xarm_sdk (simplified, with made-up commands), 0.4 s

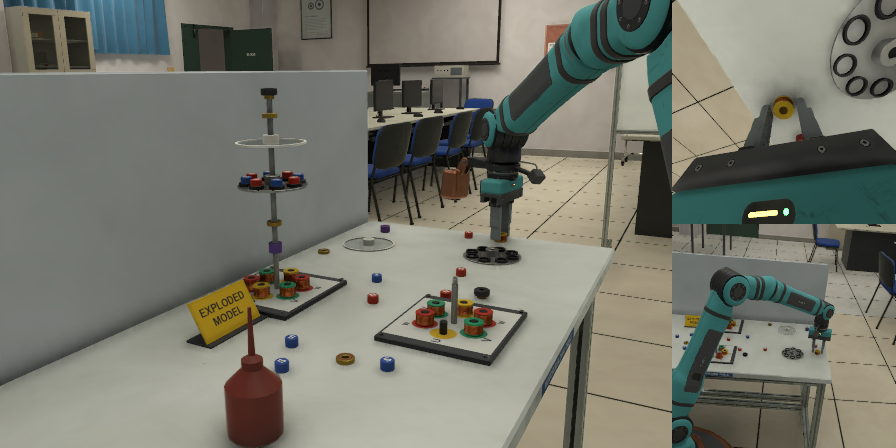R 559 -593 19, 0 0 -100, 12 99 0, 34. Camera 152 695 358, 53 -82 -23, -84 -54 -2
arm.set_servo_cartesian([559.4, -593.1, 18.9, 179.8, -0.1, 173.0])
arm.set_gripper_position(264)

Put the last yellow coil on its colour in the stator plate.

arm.set_servo_cartesian([559.5, -592.6, 18.8, 179.9, 0.0, 173.0])
arm.set_gripper_position(163)
